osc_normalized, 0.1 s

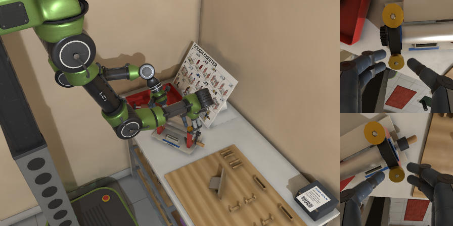R 544 -182 151, 1 -1 -100, 10 -99 1, 36, tips 0 -28 146, 12 25 147, -12 25 146. L 471 -22 151, -1 1 -100, 28 -96 -1, 34, tips 0 27 146, 12 -25 146, -12 -25 147. Base. Camera -94 -996 1223, 39 61 -69, 84 -55 0

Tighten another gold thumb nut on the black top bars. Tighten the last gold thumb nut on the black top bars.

[-0.001, -0.001, -0.002, 0.000, 0.000, 0.213, 0.55, 0.000, 0.015, -0.008, 0.000, -0.002, -0.006, 0.000, 0.002, -0.007, 0.004, 0.000, -0.001, -0.004, -0.001, 0.217, 0.71, 0.000, 0.007, 0.000, 0.000, 0.000, 0.000, 0.000, 0.006, 0.000, 0.000, 0.000, 0.000]
